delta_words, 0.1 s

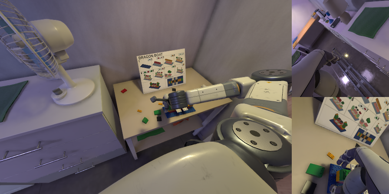R 126 510 371, -1 100 0, 7 0 100, 50, tips 15 14 124, 24 79 125, 7 80 125, -10 40 65, -21 39 60. L -344 78 41, -2 100 -6, 100 2 4, 96, tips 15 12 123, 21 -106 124, 4 -106 125, -13 -107 122, -28 -104 102. Base. Head -29 48. Camera 600, 0 75 67, 100 0 0

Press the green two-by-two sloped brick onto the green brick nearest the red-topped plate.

R left 44 down 10 near 17 cw 10 close 1t500499500i500501500m500501500r500500501l500500500 L right 0 tipaway 0 E500500
